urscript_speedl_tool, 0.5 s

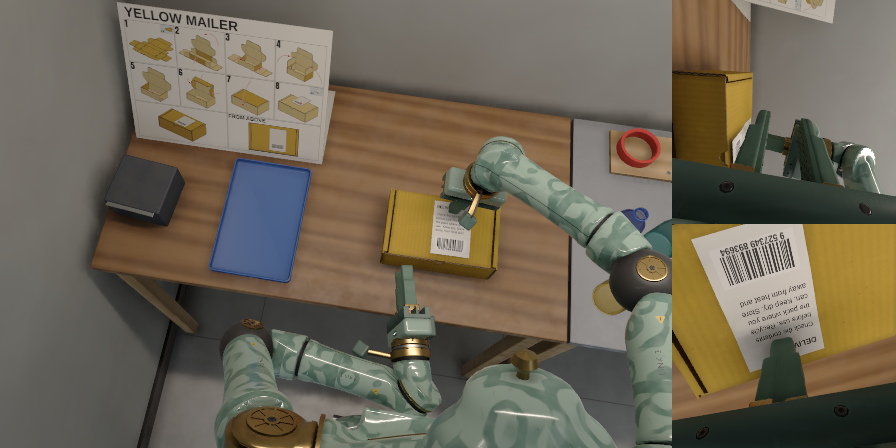R 248 1093 458, -16 99 4, -97 -17 17, 0. L 132 1031 298, -3 5 100, 17 -98 6, 27. Base. Camera 1179, 1 93 36, 100 -1 0

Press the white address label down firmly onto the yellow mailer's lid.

speedl(in_tool([0.044, 0.006, -0.038, 0.00, 0.00, 0.00]), a=5) # right
rq_move(255) # right
speedl(in_tool([0.000, 0.000, 0.000, 0.00, 0.00, 0.00]), a=5) # left
rq_move(192) # left
set_base([0.000, 0.000, 0.000])
